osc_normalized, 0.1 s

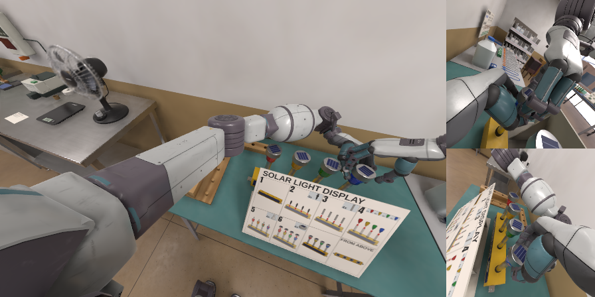R 583 -325 265, 1 -1 -100, 41 91 0, 64, tips 21 16 153, 33 100 155, 9 100 154. L 589 -324 222, -89 -11 -44, -12 99 0, 21, tips 22 -29 153, 23 -85 154, 9 -56 78. Base. Camera 158 27 692, 62 23 -75, 35 -94 0

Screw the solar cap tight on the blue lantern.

[0.001, 0.000, 0.002, 0.004, 0.002, 0.272, -0.08, 0.000, 0.000, 0.000, 0.000, 0.000, 0.000, 0.000, 0.000, 0.000, 0.000, 0.000, 0.000, 0.000, 0.000, 0.000, 0.90, 0.000, 0.000, 0.000, 0.000, 0.000, 0.000, 0.000, 0.000, 0.000, 0.000, 0.000, 0.000]
